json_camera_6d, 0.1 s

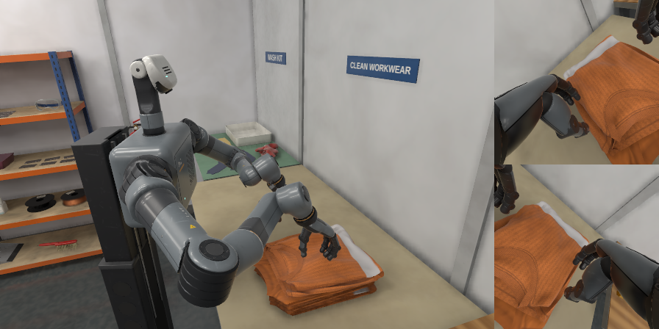R 202 262 908, -9 94 33, 96 -1 29, 50, tips 17 14 124, 27 80 124, 6 80 124, -16 80 121. L 150 194 1096, -10 93 34, -97 -2 -24, 50, tips 17 -13 124, 27 -80 125, 6 -80 125, -16 -80 121. Base. Camera 791, -6 -92 -38
{"right": {"position": [0.202, 0.262, 0.908], "rotation": [-0.273, -0.344, 0.898, 0.958, -0.010, 0.287], "gripper": 0.050, "thumb": [0.017, 0.014, 0.124], "index": [0.027, 0.080, 0.124], "middle": [0.006, 0.080, 0.124], "ring": [-0.016, 0.080, 0.121]}, "left": {"position": [0.150, 0.194, 1.096], "rotation": [0.219, 0.359, -0.907, -0.970, -0.020, -0.242], "gripper": 0.050, "thumb": [0.017, -0.013, 0.124], "index": [0.027, -0.080, 0.125], "middle": [0.006, -0.080, 0.125], "ring": [-0.016, -0.080, 0.121]}, "base": [0.000, 0.000, 0.000]}

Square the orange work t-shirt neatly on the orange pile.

{"right": {"position": [0.193, 0.264, 0.907], "rotation": [-0.272, -0.341, 0.900, 0.957, -0.002, 0.289], "gripper": 0.050, "thumb": [0.017, 0.013, 0.123], "index": [0.026, 0.080, 0.125], "middle": [0.006, 0.080, 0.124], "ring": [-0.016, 0.080, 0.121]}, "left": {"position": [0.141, 0.197, 1.094], "rotation": [0.210, 0.358, -0.910, -0.971, -0.034, -0.238], "gripper": 0.050, "thumb": [0.017, -0.013, 0.124], "index": [0.027, -0.080, 0.125], "middle": [0.006, -0.080, 0.125], "ring": [-0.015, -0.080, 0.121]}, "base": [0.000, 0.000, 0.000]}
